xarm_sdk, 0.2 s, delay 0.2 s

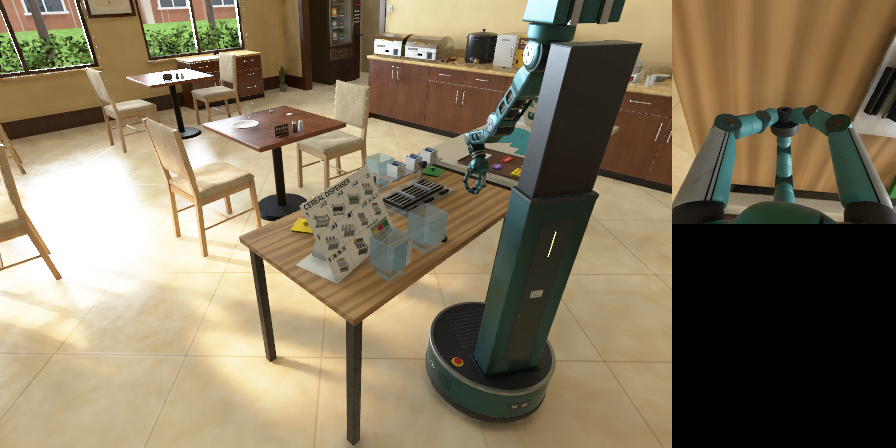R 426 -47 794, -5 5 -100, 98 20 -4, 16, tips 0 -16 152, 15 8 151, -15 8 152. Base. Camera -1120 879 1613, 85 -14 -51, -18 -98 -2
arm.set_servo_cartesian([425.6, -46.8, 794.0, -178.0, -3.1, 101.2])
arm.set_gripper_position(95)
arm.move_thumb(0.0, -15.9, 151.6)
arm.move_index(14.5, 8.4, 151.4)
arm.move_middle(-14.7, 8.5, 152.0)
base.move(0.0, 0.0, 0.0)

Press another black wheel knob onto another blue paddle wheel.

arm.set_servo_cartesian([460.4, -23.5, 807.7, -181.0, -2.4, 71.6])
arm.set_gripper_position(11)
arm.move_thumb(0.0, 6.5, 138.7)
arm.move_index(-13.0, -7.8, 131.4)
arm.move_middle(14.1, -7.8, 131.0)
